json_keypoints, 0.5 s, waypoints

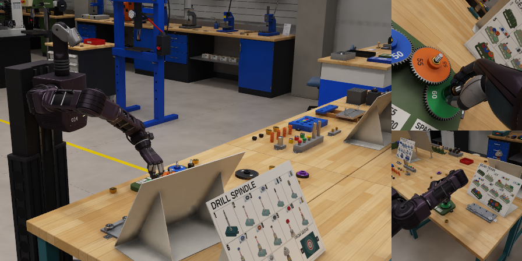R 508 -39 921, 0 0 -100, 96 -28 0, 22, tips 12 21 104, 20 55 105, 5 56 105, -8 36 47, -18 35 43. Base. Camera 1416 -1662 1671, -40 87 -29, 91 42 2
{"arm": {"points": [508.3, -38.4, 1040.8, 488.2, -32.7, 920.8, 528.1, -44.4, 920.8], "thumb": [12.4, 21.2, 104.5], "index": [19.6, 55.0, 105.0], "middle": [4.8, 55.7, 105.2], "ring": [-8.3, 35.8, 47.0], "little": [-18.3, 35.3, 42.8]}, "base": [0.0, 0.0, 0.000]}

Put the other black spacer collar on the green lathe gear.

{"arm": {"points": [508.3, -38.3, 1038.8, 484.7, -31.7, 918.8, 531.6, -45.4, 918.8], "thumb": [12.3, 16.3, 104.6], "index": [19.8, 59.4, 105.3], "middle": [4.9, 60.1, 105.4], "ring": [-8.7, 35.3, 47.5], "little": [-17.9, 35.0, 42.7]}, "base": [-0.1, -0.2, 0.000]}
